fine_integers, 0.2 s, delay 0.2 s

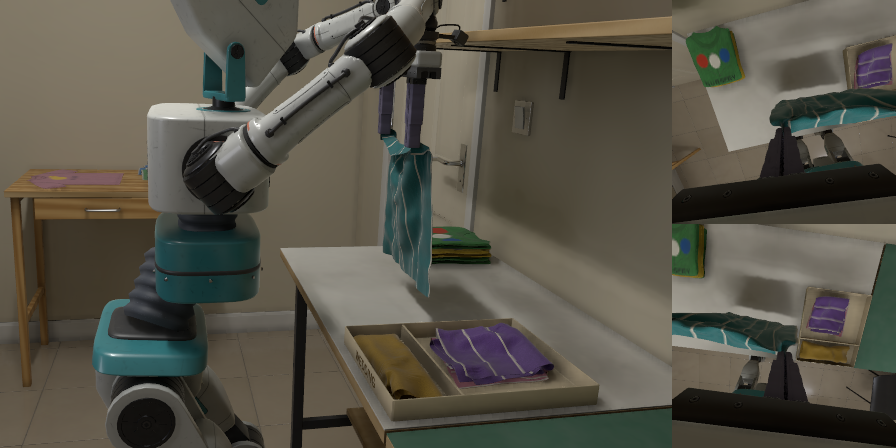R 420 -75 372, 0 0 -100, -1 -100 0, 2. L 437 165 371, 0 0 -100, -8 -100 0, 2. Base. Camera -19 -1304 513, 23 95 -23, 97 -22 5
41953,-7529,37184,-31391,182,-36,188,43732,16541,37146,31392,-1209,23,238,0,0,0

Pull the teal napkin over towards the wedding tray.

40338,-7300,36453,-31397,-90,-29,0,41702,16825,36154,31409,-935,14,550,-1,3,2
